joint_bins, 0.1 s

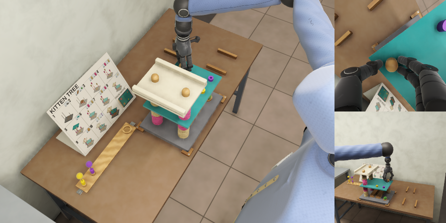R joints 92 50 -109 86 -73 3 -24, 821 -443 213, -1 0 -100, -87 50 1, 38, tips 0 -31 177, 15 29 178, -15 29 178. Torso joints 791. Base. Camera 112 474 1501, 37 -42 -83, -76 -65 -1

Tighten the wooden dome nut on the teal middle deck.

131 126 122 128 132 130 93 64 128 128 128 128 128 128 128 128 128 130 128 128 128
